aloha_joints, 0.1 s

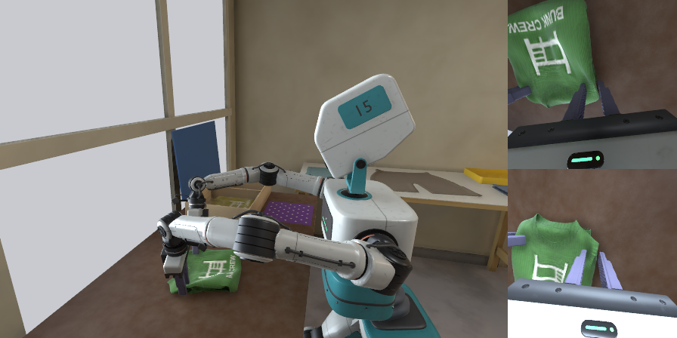R joints 100 16 -108 47 -58 81 20, 613 -113 33, -3 26 -97, 13 -96 -26, 28. L joints 112 18 -126 65 -46 65 39, 588 96 33, 3 -26 -97, -12 96 -26, 28. Torso joints 203. Base. Camera 281 815 631, 11 -96 -27, -99 -12 0
[1.952, 0.315, -2.193, 1.132, -0.803, 1.140, 0.681, 0.22, 1.750, 0.278, -1.878, 0.820, -1.021, 1.407, 0.347, 0.22, 0.203, 0.000, 0.000, 0.000]

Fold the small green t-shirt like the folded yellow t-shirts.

[1.952, 0.315, -2.193, 1.133, -0.803, 1.140, 0.681, 0.17, 1.751, 0.278, -1.878, 0.820, -1.021, 1.407, 0.347, 0.17, 0.203, 0.000, 0.000, 0.000]
